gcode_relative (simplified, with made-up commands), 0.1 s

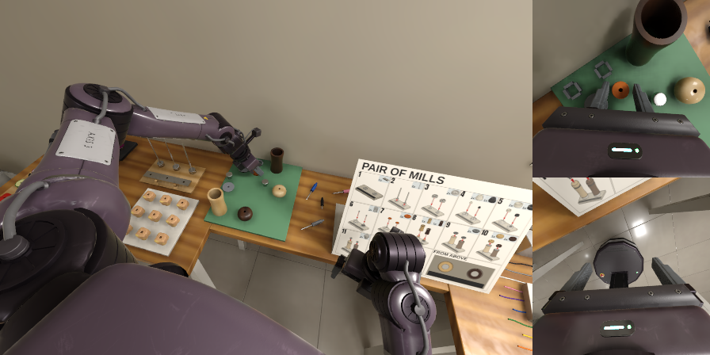R 371 -56 90, 0 0 -100, 0 -100 0, 110. L 599 402 33, 42 -16 -89, -35 -93 0, 43. Base. Head 33 49. Camera 121 45 678, 54 36 -76, 55 -84 0

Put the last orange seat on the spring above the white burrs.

T2 G91 G1 X0.1 Y0.3 Z-2.4 A0.0 B0.0 C0.0 S25.8
